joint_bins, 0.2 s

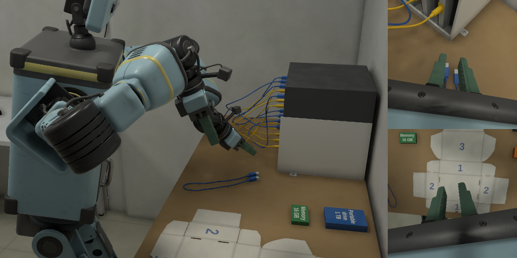R joints 146 69 -103 132 99 -91 62, 366 -301 1216, 38 -2 -92, -1 -100 1, 22. L joints 106 28 -122 110 30 -76 117, 542 162 957, 75 17 -64, 21 -98 -1, 22. Torso joints 500. Base. Camera 279 -1239 1632, 4 92 -39, 100 -5 -2

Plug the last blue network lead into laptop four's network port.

127 128 128 128 128 128 128 51 110 115 126 111 123 117 146 50 129 128 128 128
